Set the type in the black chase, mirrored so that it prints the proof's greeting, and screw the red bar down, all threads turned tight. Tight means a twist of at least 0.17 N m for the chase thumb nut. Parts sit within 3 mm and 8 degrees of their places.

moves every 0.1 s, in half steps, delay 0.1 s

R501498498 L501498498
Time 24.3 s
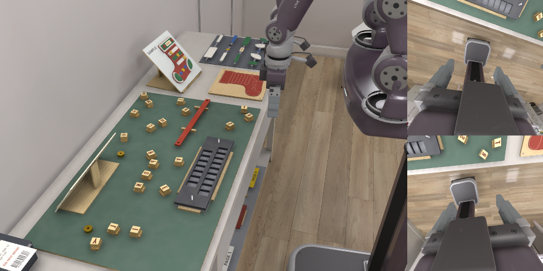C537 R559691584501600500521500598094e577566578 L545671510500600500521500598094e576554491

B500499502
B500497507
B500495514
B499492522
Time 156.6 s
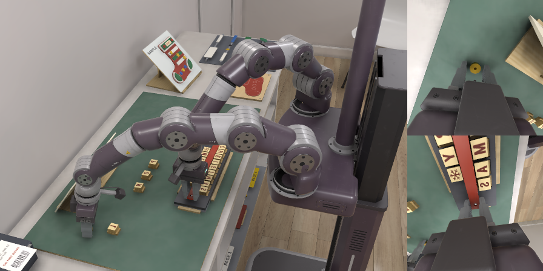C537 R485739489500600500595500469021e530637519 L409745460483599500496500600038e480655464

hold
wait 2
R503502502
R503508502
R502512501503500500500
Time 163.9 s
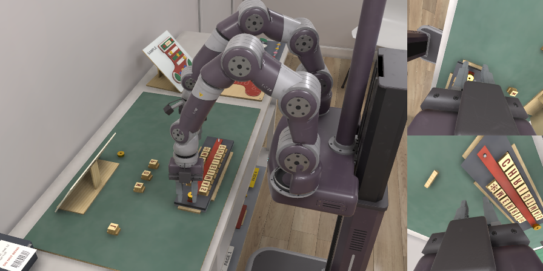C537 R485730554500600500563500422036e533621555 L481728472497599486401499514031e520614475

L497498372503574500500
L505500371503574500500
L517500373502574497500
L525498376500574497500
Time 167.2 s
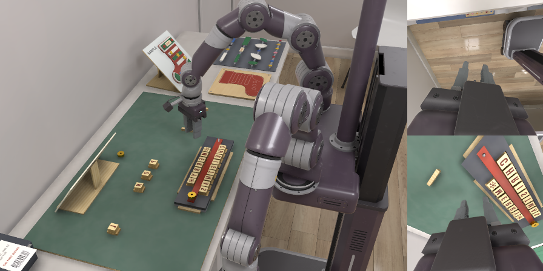C537 R485725554500600500563500422036e533617555 L514724383500600500556500583031e533613422

R502462501e498462499 L502460501e498462499
R503478500e498480499 L503478502e502482501
Le502496501
R502498501
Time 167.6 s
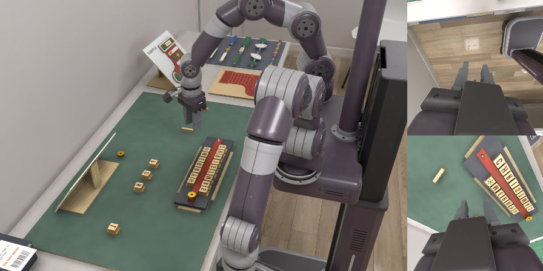C537 R485718554500600500563500422036e532609555 L514717383500600500556500583031e533605422

hold
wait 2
B499500497
B497499488
B493498475
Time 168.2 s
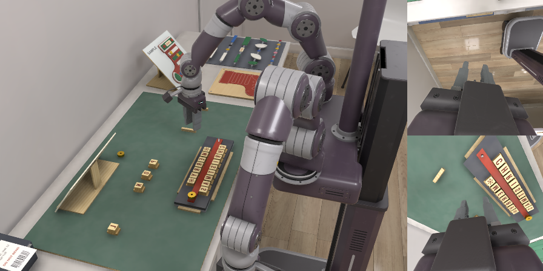C537 R485718554500600500563500422036e533609555 L513717383500600500556500583031e533605422

B489497462
B487496452
B485495442
B482495435
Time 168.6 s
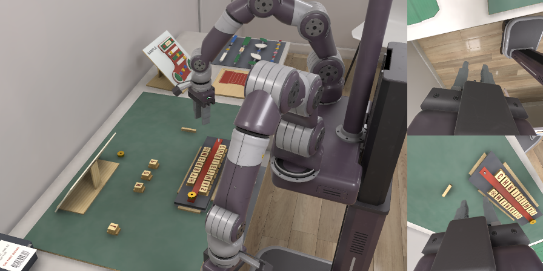C537 R495718564500600500554500416036e542609560 L505717391500600500565500576031e529605428

B480494429
B479494424
B479494423
B479495425
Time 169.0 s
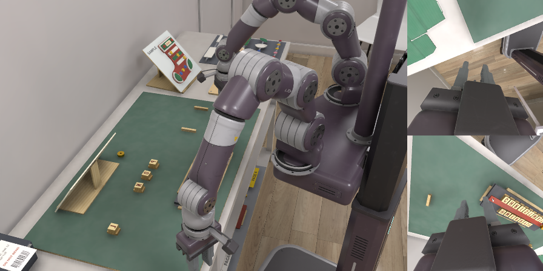C537 R518718581500600500535500406036e563609567 L491717410500600500579500561031e522605441

B480495426
B481495431
B483495438
B486495447
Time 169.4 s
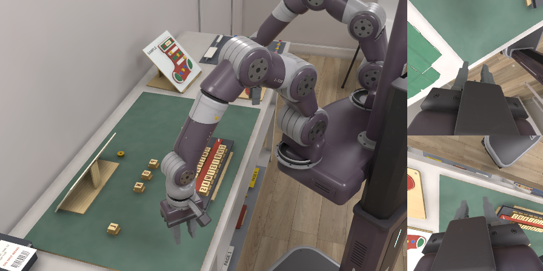C537 R545718593500600500514500401036e586609569 L482717432500600500591500542031e518605455

B489496457
B491498469
L500498500 B495499482
B498500491
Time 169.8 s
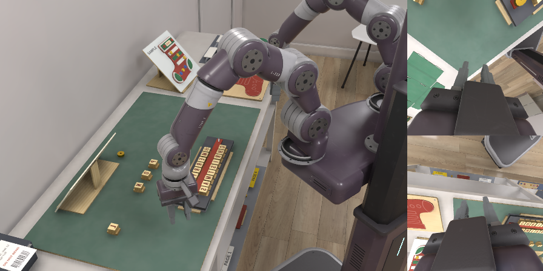C537 R563718597500600500501500400036e600609569 L478717446500600500595500530031e518605464

B502501491
B504504481
B507506469
B509508456
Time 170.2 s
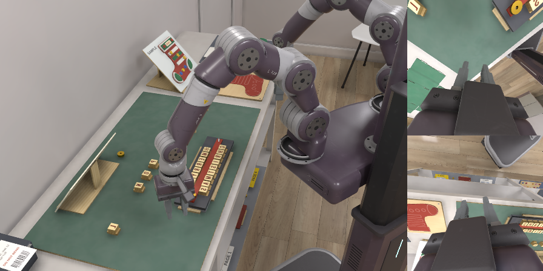C537 R566718599500600500497500400036e602609569 L476717451500600500597500526031e516605468

B511510446
B512511438
B514512431
B515513426
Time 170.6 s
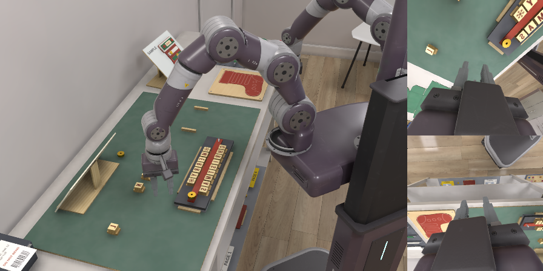C537 R576718606500600500481500402036e607609571 L464717475500600500599500511031e506605485

B516514423
B516514423
B516514424
B515513428
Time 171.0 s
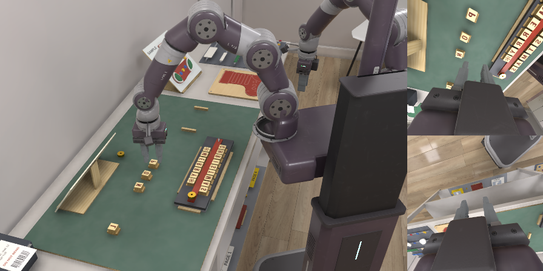C537 R593718614500600500460500408036e615609573 L454717511500600500599500488031e498605511

B514512435
B512510443
B509508453
B507507464
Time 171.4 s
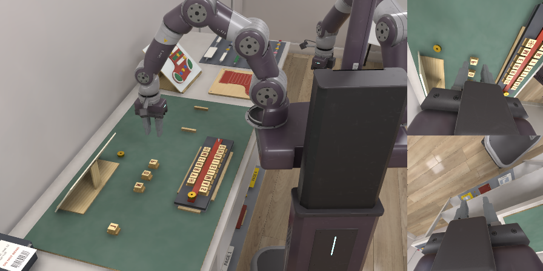C537 R609718618500600500442500418036e623609573 L452717545500600500595500469031e495605536

B505505475
B502502488
hold
hold
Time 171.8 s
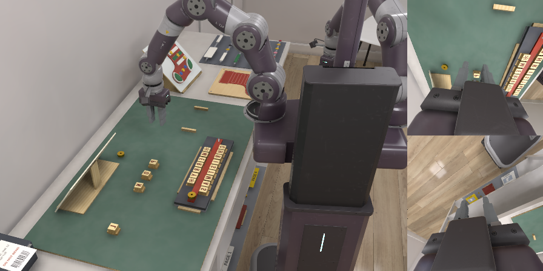C537 R615718618500600500436500423036e626609572 L453717558500600500592500461031e496605546

hold
hold
hold
hold
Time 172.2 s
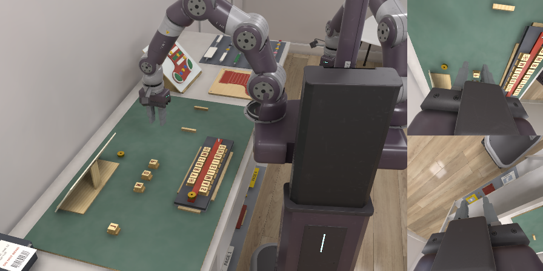C537 R615718618500600500436500423036e625609572 L454717557500600500592500461031e496605545

hold
L498498496499500502508
L489498494
L466500488493500502500
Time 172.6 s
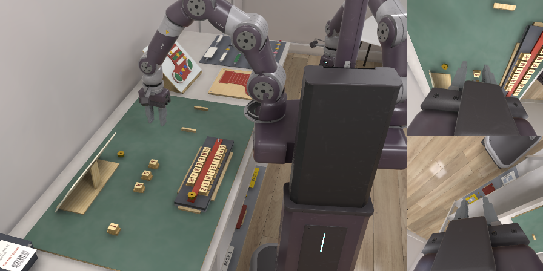C537 R615718618500600500436500423036e625609572 L453717557500600499592500461039e496605546

L443506482488498506500
L416518477484498508500
L400532471484498508500
L398548470483498509500
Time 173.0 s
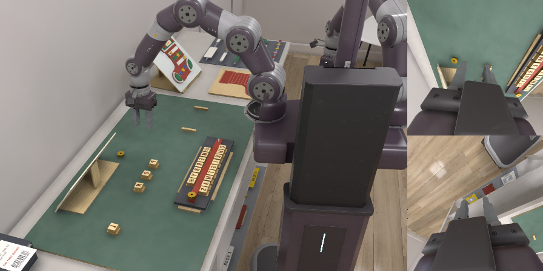C537 R615718618500600500436500423036e625609572 L435721552496599489593499462039e485615547

L407558472483500509500
L431558478485500509500
L457552483489500507500
L479538491
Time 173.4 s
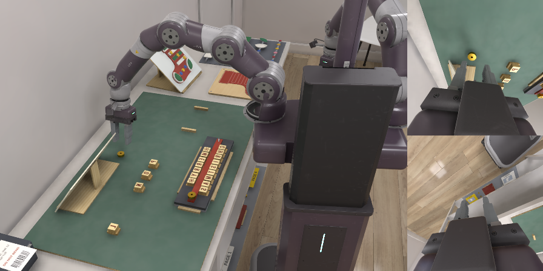C537 R615718618500600500436500423036e626609572 L421732548493598479593499463039e476628548

L494524495
L500510497
L501504498
hold
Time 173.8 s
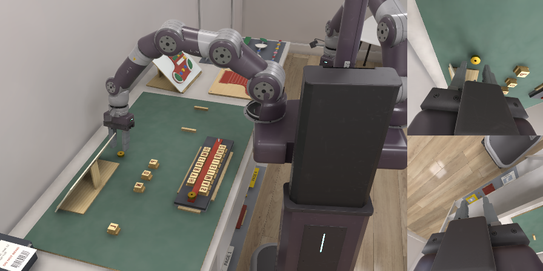C537 R615718618500600500436500423036e626609572 L419737547492597478593499463039e473634549

hold
hold
L501502498
L501510498
L504524498
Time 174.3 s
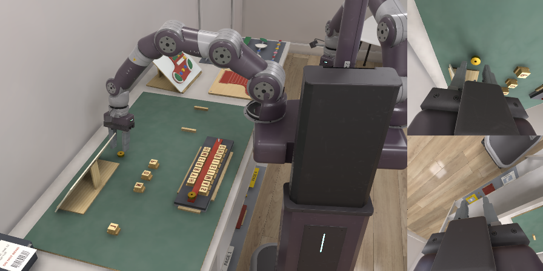C537 R615718618500600500436500423036e625609572 L419738547491597478593500463039e473634549

L501532498
L501526498500498500500
L501516498
hold
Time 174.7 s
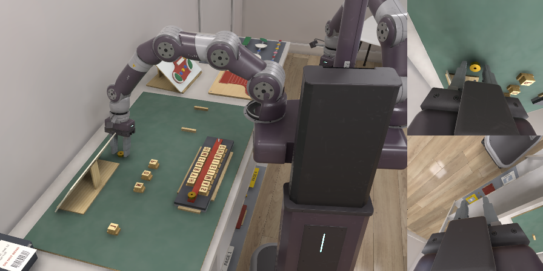C537 R615718618500600500436500423036e625609572 L419744547492597477593499463039e472638549

hold
hold
L503498500502500501482
hold
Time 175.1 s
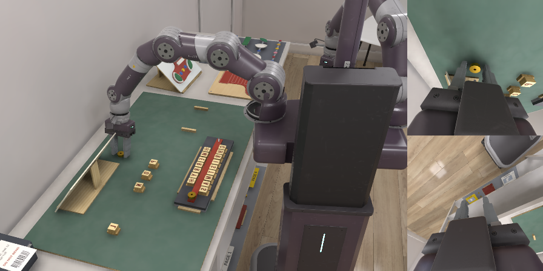C537 R615718618500600500436500423036e626609572 L419744547492597478593500463039e472639550

hold
L502498497
L502494497
L502490497500500500496
L501474498
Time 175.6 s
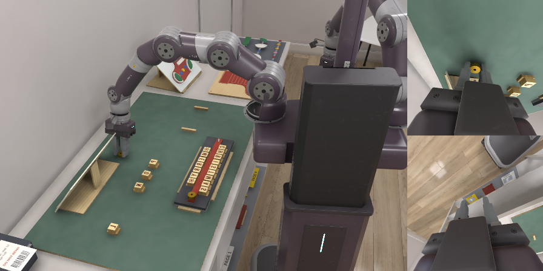C537 R615718618500600500436500423036e625609572 L419744547491597478593500463023e472639549

L503452500
L515432504500498500500
L532424508501494498500
L557422515501490498500
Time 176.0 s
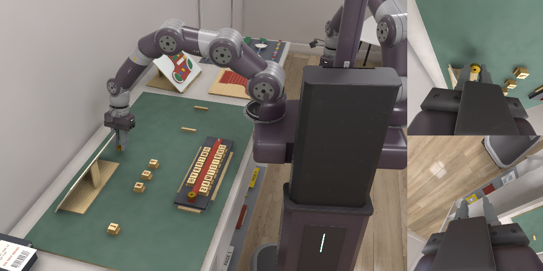C537 R615718618500600500436500423036e626609572 L420735548491597478593501464023e475631549

L587420526502484497500
L611430535505482497500
L625448539505480497500
L632468539505480497500
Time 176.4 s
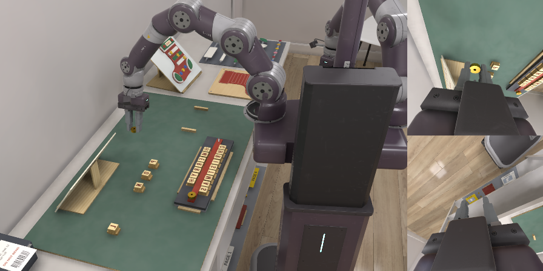C537 R615718618500600500436500423036e626609572 L436719553493598480596501473023e487614550

L631486538507480495500
L632494539507478495500
L632498539505478497500
L632500539505480497500
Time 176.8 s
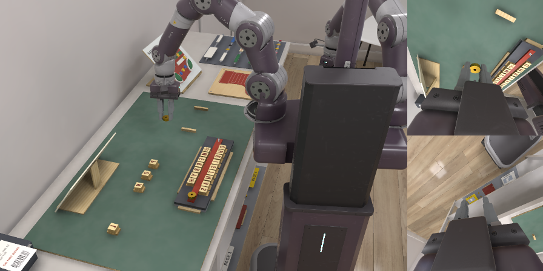C537 R615718618500600500436500423036e625609572 L464715562497598483599501488023e503603553

L634500540505480497500
L632498539507480498500
L631498538507480498500
L631498538507480498500
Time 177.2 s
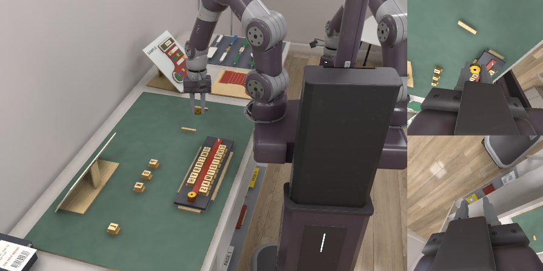C537 R615718618500600500436500423036e625609572 L492715572498599486600502503023e518598556

L632500539508480496500
L632500539507480495500
L631498538505480497500
L632498539507480498500
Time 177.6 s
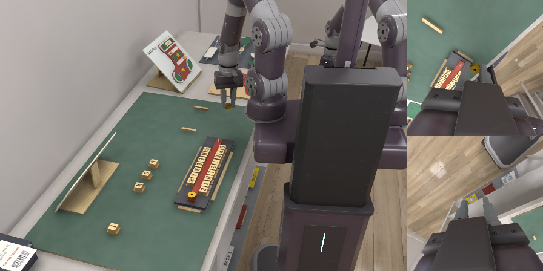C537 R615718618500600500436500423036e625609572 L519715581500600491598502517023e532596557

L632498539507480498500
L632498539507480498500
L630500540505480497500
L627500537505480497500
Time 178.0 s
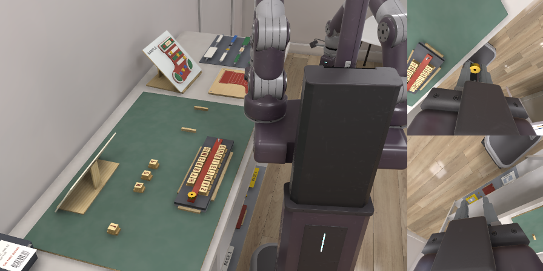C537 R615718618500600500436500423036e625609572 L547715589499600495595502531023e545596560

L615498533504482498500
L592498525504484498500
L566498520504488498500
L540500511503492500500
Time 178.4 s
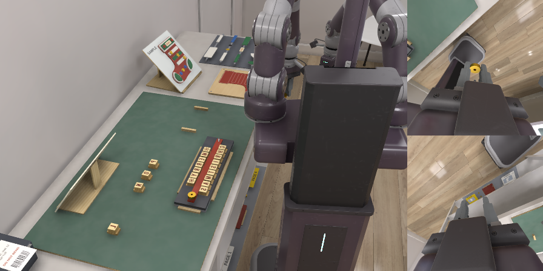C537 R616718618500600500436500423036e625609572 L570715597499600498590501544023e557599564

hold
L504498501501498498500
hold
hold
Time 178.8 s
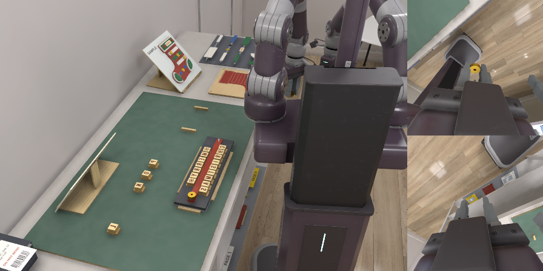C537 R616718618500600500436500423036e625609572 L575715599500600500588500547023e559599565

hold
hold
hold
L500500497
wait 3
B499499503
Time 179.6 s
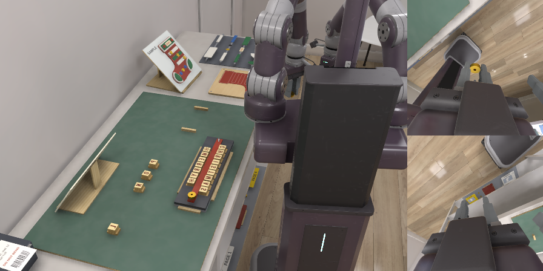C537 R616718618500600500436500423036e625609572 L575716599500600500588500547023e560599565

L498498499 B498498511
B496495524
B493492537
B491490548
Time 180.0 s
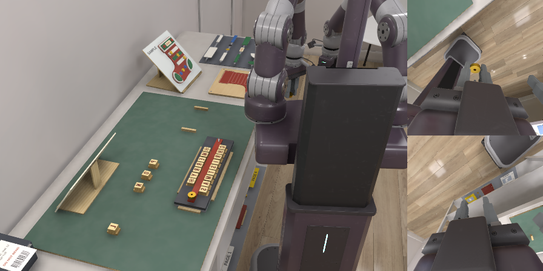C537 R613718618500600500439500421036e624609572 L573716598500600500586500550023e558599563

B490488557
B488486565
B487484571
B487483575
